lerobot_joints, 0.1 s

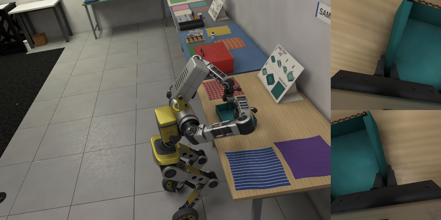R joints 116 33 -111 110 -72 77 77, 396 -105 826, 1 0 -100, -10 -100 0, 9. L joints 125 29 -126 107 -64 67 57, 417 125 817, 2 0 -100, -10 -100 0, 9. Torso joints 228. Base. Camera -216 -1299 2006, 9 80 -59, 96 -23 -15
{"right_j1.pos": 116.2, "right_j2.pos": 32.5, "right_j3.pos": -110.9, "right_j4.pos": 110.1, "right_j5.pos": -71.6, "right_j6.pos": 77.1, "right_j7.pos": 77.1, "right_grip.pos": 8, "left_j1.pos": 125.5, "left_j2.pos": 29.5, "left_j3.pos": -126.1, "left_j4.pos": 106.9, "left_j5.pos": -64.2, "left_j6.pos": 67.0, "left_j7.pos": 57.0, "left_grip.pos": 8, "t1.pos": 228.4, "forward.pos": 0.0, "left.pos": 0.0, "turn_left.pos": 0.0}

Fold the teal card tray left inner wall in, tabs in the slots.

{"right_j1.pos": 115.9, "right_j2.pos": 32.5, "right_j3.pos": -110.8, "right_j4.pos": 109.7, "right_j5.pos": -71.1, "right_j6.pos": 77.2, "right_j7.pos": 76.6, "right_grip.pos": 0, "left_j1.pos": 124.7, "left_j2.pos": 29.2, "left_j3.pos": -126.1, "left_j4.pos": 106.2, "left_j5.pos": -63.6, "left_j6.pos": 67.3, "left_j7.pos": 56.7, "left_grip.pos": 0, "t1.pos": 227.6, "forward.pos": -0.1, "left.pos": 0.0, "turn_left.pos": 0.0}
